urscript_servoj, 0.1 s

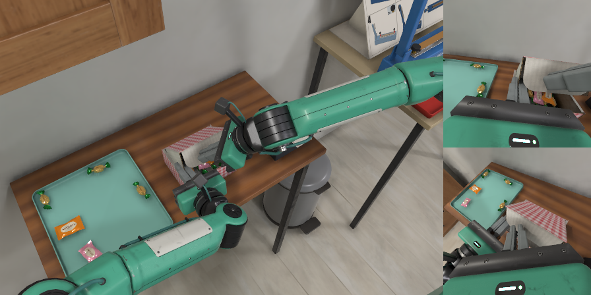R joints 121 28 -111 106 -96 41 44, 638 11 931, 52 47 -71, 67 -74 0, 4. L joints 112 24 -121 118 -162 79 114, 668 61 887, 97 -3 -22, -4 -100 -4, 1. Torso joints 411. Base. Camera 206 261 1651, 48 -33 -81, -56 -83 0
servoj([2.1092, 0.4915, -1.9443, 1.8482, -1.6671, 0.7125, 0.7706]) # right
rq_move(245) # right
servoj([1.9616, 0.4136, -2.1102, 2.0517, -2.8248, 1.3754, 1.9894]) # left
rq_move(252) # left
set_torso([0.411])
set_base([0.000, 0.000, 0.0000])

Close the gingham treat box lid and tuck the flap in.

servoj([2.1060, 0.4890, -1.9443, 1.8422, -1.6583, 0.7156, 0.7641]) # right
rq_move(238) # right
servoj([1.9649, 0.4117, -2.1079, 2.0478, -2.8046, 1.3694, 1.9785]) # left
rq_move(255) # left
set_base([0.000, 0.000, -0.0002])
